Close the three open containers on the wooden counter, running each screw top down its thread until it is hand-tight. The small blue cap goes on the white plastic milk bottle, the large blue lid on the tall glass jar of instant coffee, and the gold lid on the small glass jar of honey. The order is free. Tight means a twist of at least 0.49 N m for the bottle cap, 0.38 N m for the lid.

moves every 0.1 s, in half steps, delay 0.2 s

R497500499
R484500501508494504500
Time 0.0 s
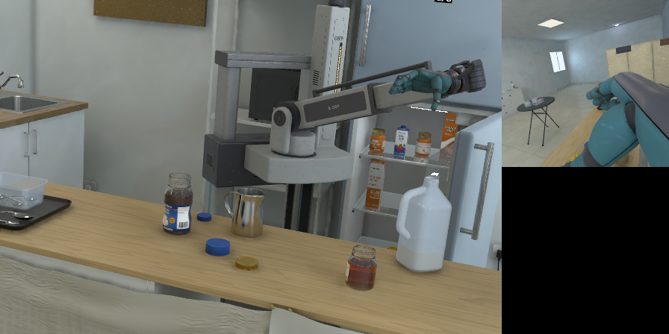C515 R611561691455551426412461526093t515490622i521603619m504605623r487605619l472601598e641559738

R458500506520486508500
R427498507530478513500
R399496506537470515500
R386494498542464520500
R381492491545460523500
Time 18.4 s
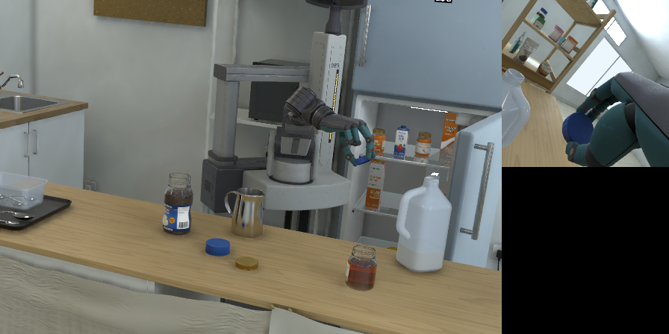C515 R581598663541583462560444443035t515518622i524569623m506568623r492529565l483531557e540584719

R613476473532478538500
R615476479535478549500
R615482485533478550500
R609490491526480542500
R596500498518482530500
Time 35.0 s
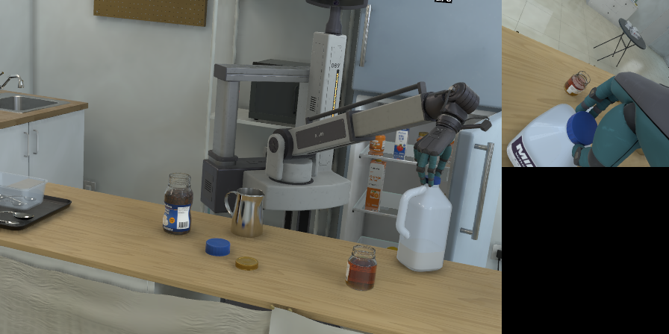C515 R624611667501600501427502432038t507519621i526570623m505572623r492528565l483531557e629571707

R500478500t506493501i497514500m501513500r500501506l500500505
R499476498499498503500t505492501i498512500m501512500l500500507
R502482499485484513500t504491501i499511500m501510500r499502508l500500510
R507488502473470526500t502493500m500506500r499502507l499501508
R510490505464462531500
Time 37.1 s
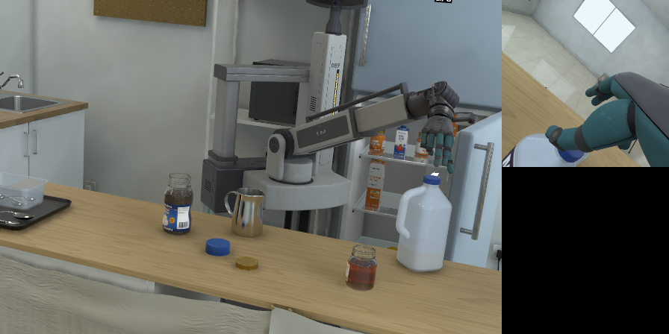C515 R627601667490594468476466409065t557532619i525613615m506610622r490541597l481536580e622574727

Rt482522486i500503497l494532483
Rt491506497i500503497m500503497r500509492l500513489
R499504496499500498500t496502500i500503497r500507492l500506493
R501518489495500497500
R503538482490500495500i501502497
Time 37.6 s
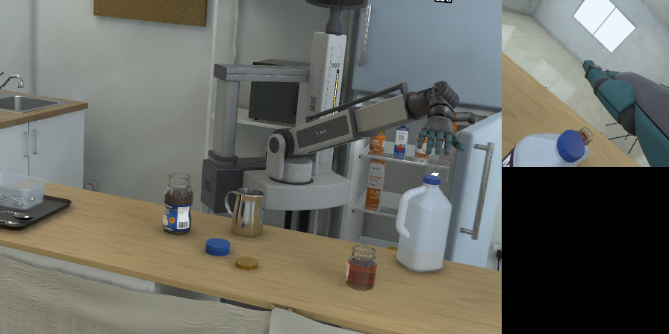C515 R627601667490594468476466409026t558603574i526638595m504649598r483636599l460616585e622574727

R504562473487498498500m500501499l500501499
R504578467485498501500
R503588470486500503500
R501586478491500503500
R501564489494500502500
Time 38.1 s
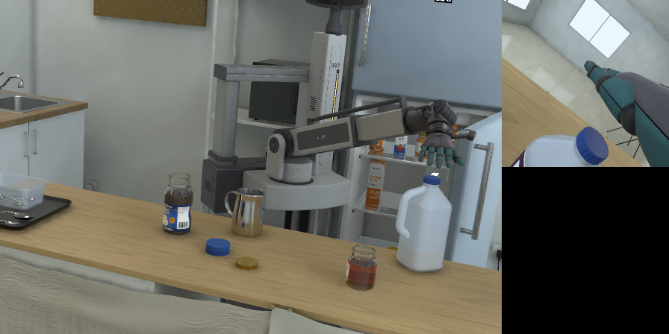C515 R629612662492591459476459412027t556604574i527641591m504650596r483641593l460621581e622587726

R501542496
R499530498
R497526499
R499526498
hold
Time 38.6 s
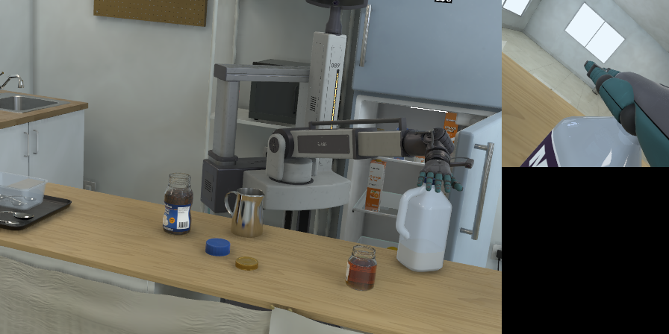C515 R629626659491589455476454414027t556604574i527641591m504651596r482641593l460621581e622601725

hold
hold
R498530494
R496534495
R496536493495508497500
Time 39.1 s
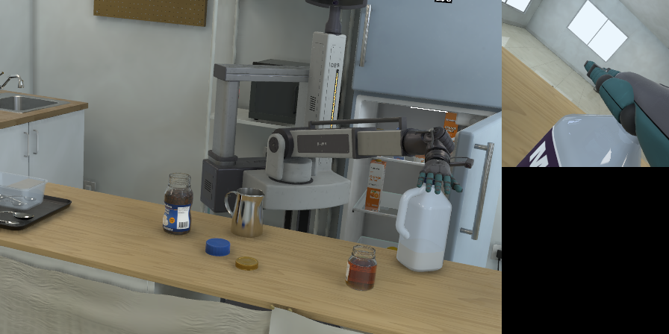C515 R629627660490590457477456413027t556604574i527641591m504651596r482641593l460621581e623601725

R495534491492514496500
R494534489492520494500
R492536490492526496500
R492534488491530497500
R492534490491530497500
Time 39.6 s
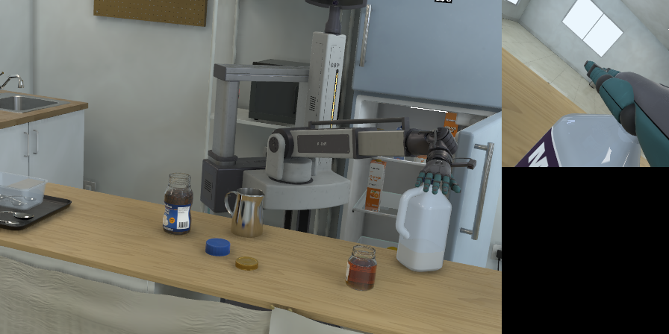C515 R628627660487590459471457415027t556604574i527641591m504651596r483641593l460621581e625601723

R493536492492528496500
R493536492493526498500
R493534492491522499500
R495534491491516499500
R496534493491512499500
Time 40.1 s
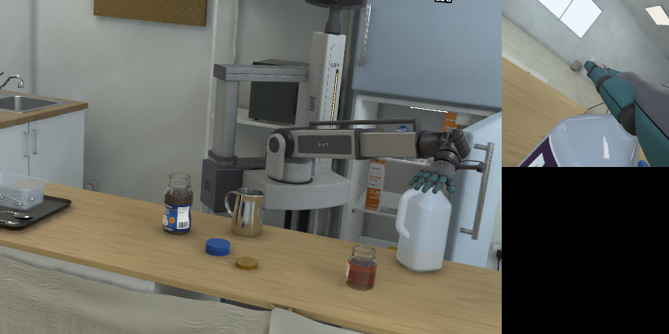C515 R626627659478590463453457423027t556604574i527641591m504651596r483641593l460621581e632601719

hold
hold
R498524494
R497510492494506500500
R497492492
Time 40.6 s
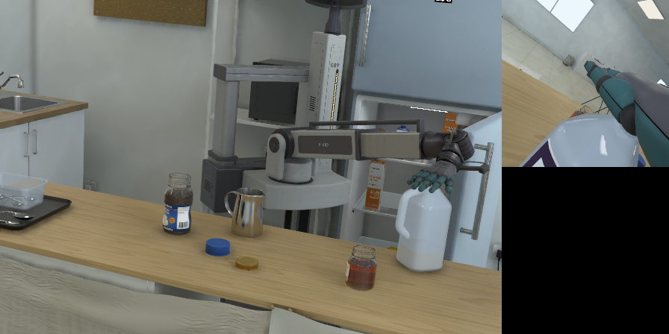C515 R626627659476590464449456426027t556604574i527641591m504651596r483641593l460621581e634601717

R494472496
R469446502496500499500
R441430507497496499500
R414450507497494499500
R396478509496494501500
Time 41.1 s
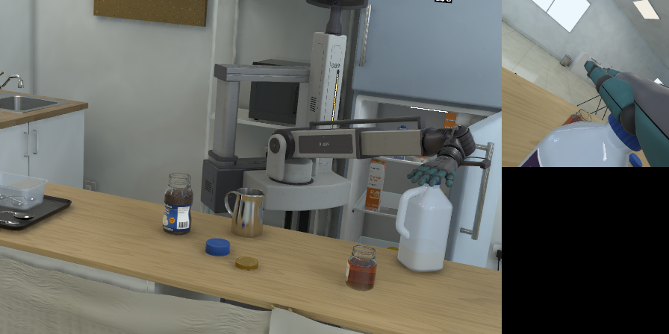C515 R624621658475589462448455428027t556604574i527641591m504651596r483641593l460621581e632596718

R387502510495492504500
R386512512493492504500
R388520512493492504500
R388526512495492504500
R389528509496492501500
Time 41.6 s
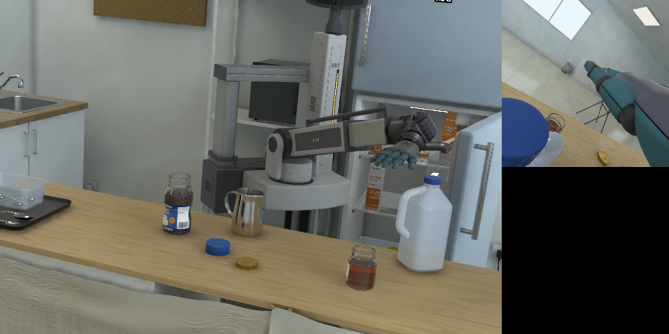C515 R598616660477588458453452426027t556604574i527641591m504651596r483641593l460621581e607593724

R389530509498494501500
R390530511500494500500
R390532511502492499500
R392534511504492499500
R391534509504494499500
